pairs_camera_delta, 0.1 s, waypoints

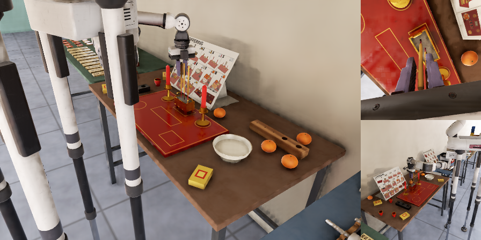R 6 -218 1243, -1 86 51, 95 -15 27, 18. Base. Camera 631, 1 -87 -50

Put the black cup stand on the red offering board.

position x=+0 y=-13 z=-8 rotation rx=+0.1 ry=-0.2 rz=+0.4 | base forward=+0 left=+0 turn_left=+0.0
